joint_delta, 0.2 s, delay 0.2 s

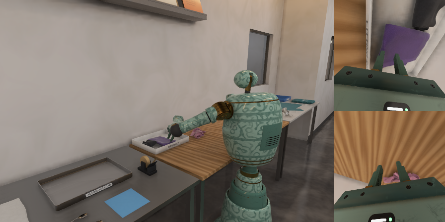R joints 63 40 -45 109 108 -136 50, 520 -237 192, 26 -1 -97, -73 65 -21, 38. L joints 51 52 -54 99 67 -89 -7, 562 348 69, 44 13 -89, 85 25 46, 27. Torso joints 323. Base. Camera -959 1158 706, 87 -45 -22, -46 -89 -1

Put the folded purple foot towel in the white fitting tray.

L505510503521516481514499 B500500500
